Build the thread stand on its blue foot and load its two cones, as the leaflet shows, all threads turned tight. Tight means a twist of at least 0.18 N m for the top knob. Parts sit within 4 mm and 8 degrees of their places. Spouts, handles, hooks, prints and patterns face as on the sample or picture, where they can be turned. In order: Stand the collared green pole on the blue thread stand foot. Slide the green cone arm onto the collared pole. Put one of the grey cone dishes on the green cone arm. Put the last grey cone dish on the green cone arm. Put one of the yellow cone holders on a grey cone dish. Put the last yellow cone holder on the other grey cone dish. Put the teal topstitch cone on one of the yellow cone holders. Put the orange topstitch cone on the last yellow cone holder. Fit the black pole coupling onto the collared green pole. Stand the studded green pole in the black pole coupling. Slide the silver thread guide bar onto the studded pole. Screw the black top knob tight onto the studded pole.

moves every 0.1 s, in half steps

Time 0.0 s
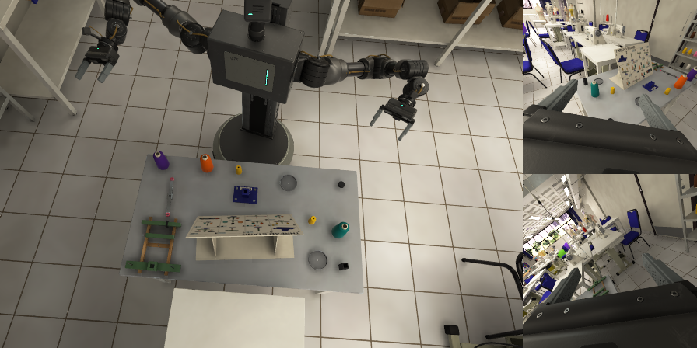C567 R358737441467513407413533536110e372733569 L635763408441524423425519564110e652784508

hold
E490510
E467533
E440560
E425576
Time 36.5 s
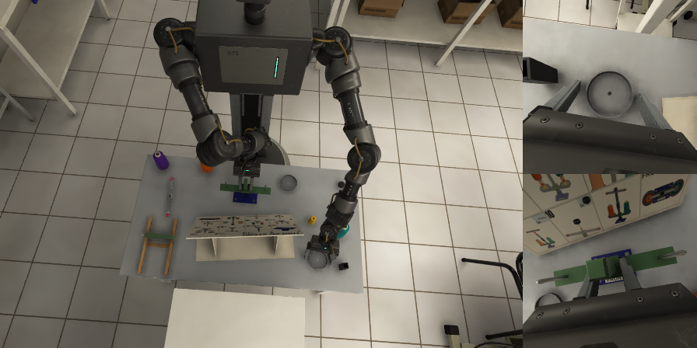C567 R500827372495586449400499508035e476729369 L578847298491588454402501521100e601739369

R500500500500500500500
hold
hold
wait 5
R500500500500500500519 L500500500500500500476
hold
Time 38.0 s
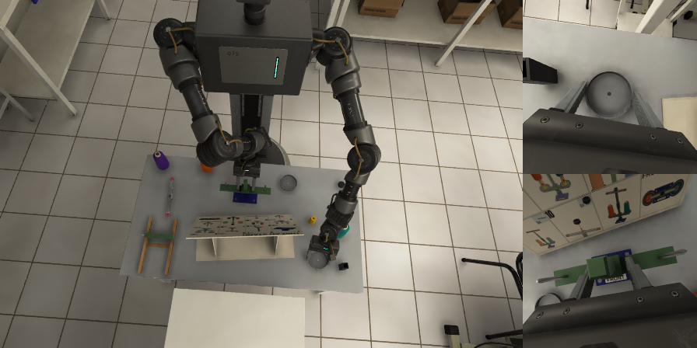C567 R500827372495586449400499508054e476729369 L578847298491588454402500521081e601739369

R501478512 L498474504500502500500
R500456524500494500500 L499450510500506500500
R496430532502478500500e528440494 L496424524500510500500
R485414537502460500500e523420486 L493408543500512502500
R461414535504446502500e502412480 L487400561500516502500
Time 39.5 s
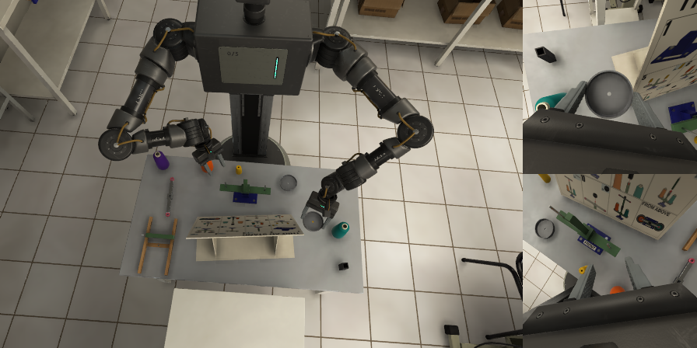C567 R469803383530589467426500433054e399726371 L567807331478588458411500546081e630708376

R419510494500490498500e319544656 L450456576500516500500
R415514492500496500500e358520641 L431454591500520500500
R429512491e402502610 L419456596500520500500
R453510493e441498573 L411466593500520500500
R476506496e469498540 L406478587500520500500
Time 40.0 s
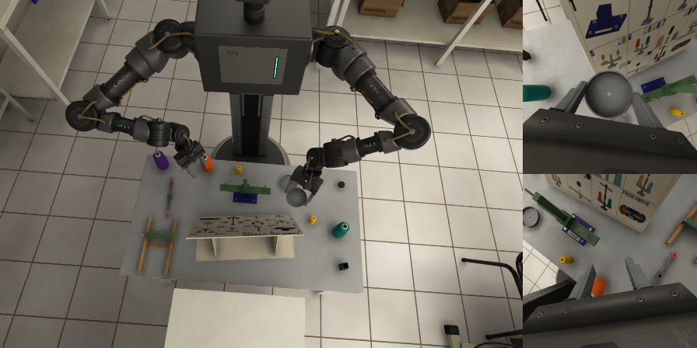C567 R453806382531589467428500431054e368731400 L548797354472588461420501560081e625703371

R492504497e485500517 L402492580502520502500
R498502498e494498504 L393504574502520502500
L398524562500518500500
L409544549500514500500
L436554531500510500500
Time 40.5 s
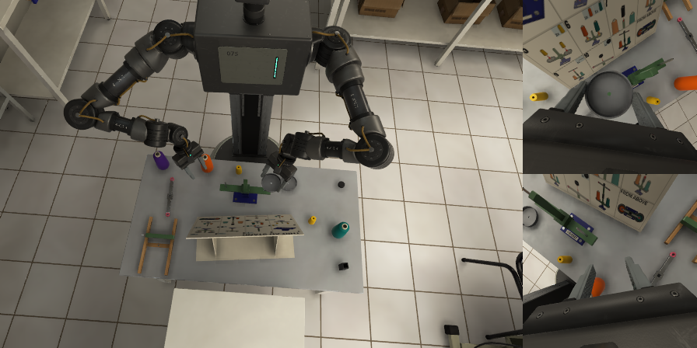C567 R452806381531589467428500431054e366731402 L523802369466588467430500571081e597710358

R502498500 L463552517500508500500
L486540507500506502500
L498524502500504502500
L500510500
L498502500
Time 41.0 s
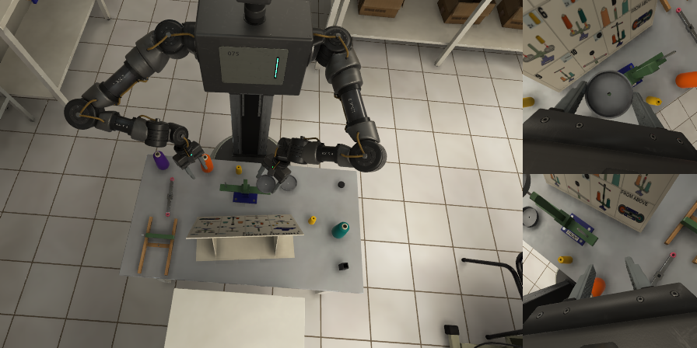C567 R452806381531589467428500431054e366731402 L520809370464588468433500574081e596720360

hold
hold
hold
hold
L500504500500500498500
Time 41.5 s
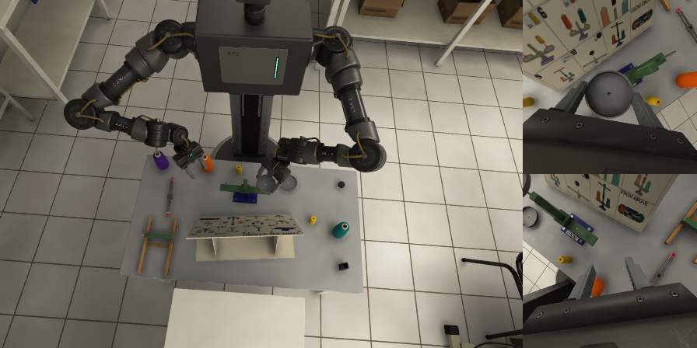C567 R452806381531589467428500431054e366731402 L520810370464588468433500574081e596720360

L498508500500500496500
L498512500
L498512500502500498500
L500514500
L500514500
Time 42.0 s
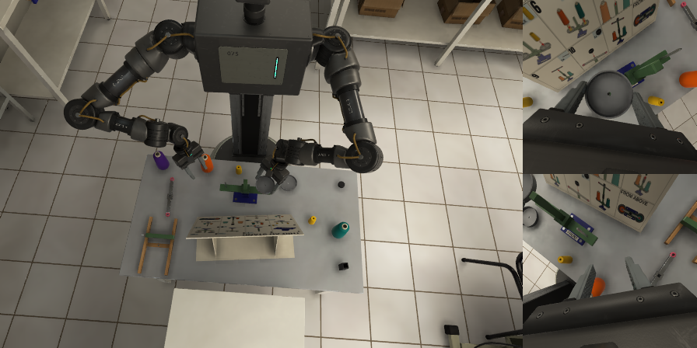C567 R452806381531589468428500431054e366731402 L520813370466589469433501574081e594721360

L502518500
L502520500e502514506
L500530500e507524510
L500538500e516544521
L500546500e526558530
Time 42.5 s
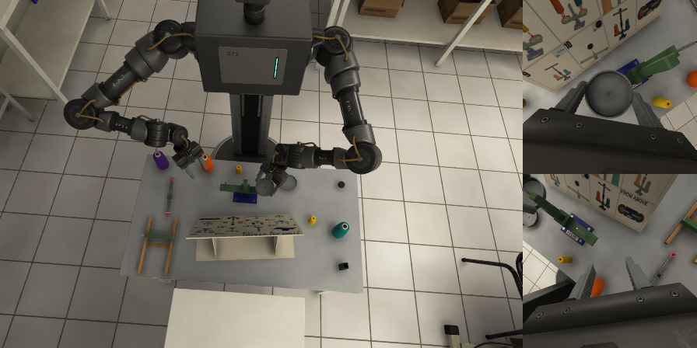C567 R452806381531589468428500431054e366731402 L520820370467589469433501574081e595727362

L502546500e522554528
L502536500
L500526500
L498516500
L500510500
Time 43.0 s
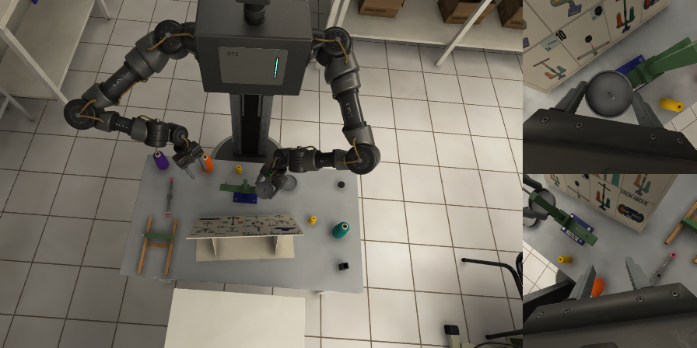C567 R452806381531589467428500431054e366731402 L520828370466589468433501574081e598736367

L500504502
hold
hold
hold
L500500500500500500520
hold
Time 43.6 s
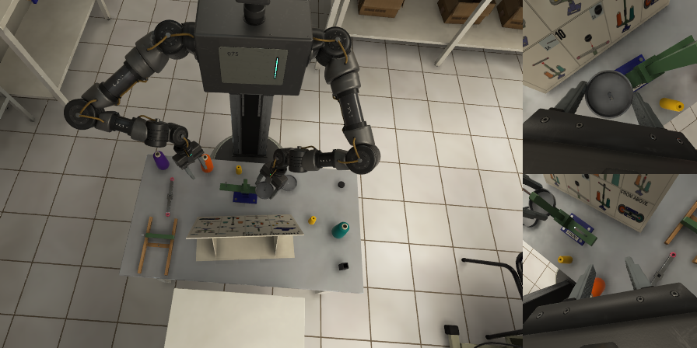C567 R452806381531589468428500431054e366731402 L520828370466589468433501574082e599737367

hold
hold
R504500500500500500540 L502498502
R524496500500500500540 L511484507
R550490500500500500540 L525470516500498500500
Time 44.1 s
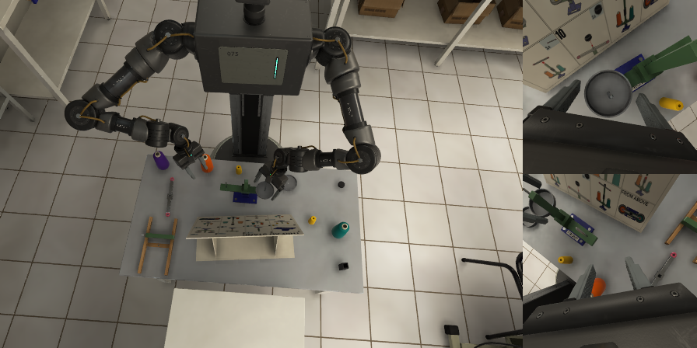C567 R453806381531589468428500431060e368731400 L521827371466589468433501574101e600736367

R580482496500500500540 L550470528500494500500
R604478490 L577478538502490500500
R619476485 L601490533502486500500e611504562
R629474484500498502500 L613496516502484498500e628502581
R631474486e715432392 L618502493502484498500e620486581
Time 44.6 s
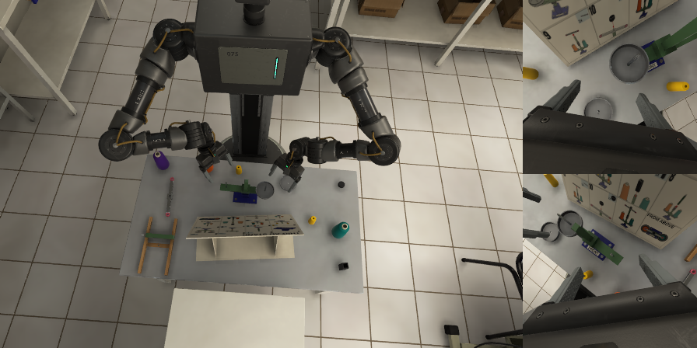C567 R479801379532589468429500430100e404727368 L540822378470589466426500567101e621735378

R631476488e709420422 L612504470502484498460e597466565
R630480490e689434456 L600508444502482500460e572458545
R632482496e675442481 L591512425502482498460
R633488504e658454498 L578516412502484498460
R633496510e643472513 L567516405502484498463
